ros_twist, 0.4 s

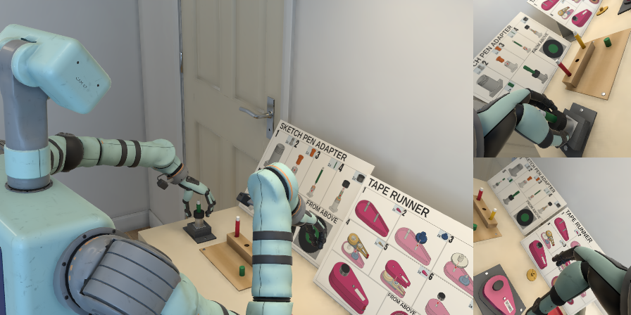R 499 -132 225, 0 0 -100, 100 0 0, 81, tips 13 -10 103, 18 89 104, 3 90 105. L 626 369 67, 0 0 -100, -83 56 0, 38, tips 14 -14 105, 20 -65 105, 5 -65 105. Camera -273 -811 851, 61 69 -38, 75 -66 0

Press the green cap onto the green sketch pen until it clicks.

right_twist: {linear: {x: 0.000, y: 0.000, z: 0.000}, angular: {x: 0.00, y: 0.00, z: 0.00}}
right_gripper: {position: 0.081}
right_thumb: {thumb_x: 0.000, thumb_y: 0.000, thumb_z: 0.000}
right_index: {index_x: 0.000, index_y: 0.000, index_z: 0.000}
right_middle: {middle_x: 0.000, middle_y: 0.000, middle_z: 0.000}
left_twist: {linear: {x: -0.003, y: -0.010, z: 0.098}, angular: {x: 0.00, y: 0.00, z: 0.00}}
left_gripper: {position: 0.044}
left_thumb: {thumb_x: -0.004, thumb_y: 0.011, thumb_z: -0.001}
left_index: {index_x: 0.000, index_y: -0.009, index_z: 0.000}
left_middle: {middle_x: 0.002, middle_y: -0.010, middle_z: 0.000}
